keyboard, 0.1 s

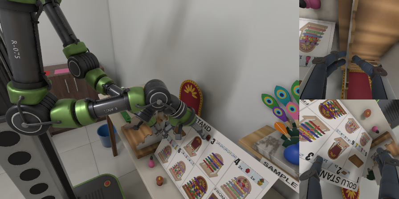R 127 427 453, 18 94 28, -97 11 24, 126, tips 0 -75 146, 12 74 147, -12 74 147. L 29 552 622, 37 90 23, -50 -2 87, 14, tips 0 16 145, 12 -15 146, -12 -15 145. Base. Camera 666, 0 51 86, 100 1 0

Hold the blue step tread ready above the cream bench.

L> z7 index 0 -1 0 middle 0 -1 1
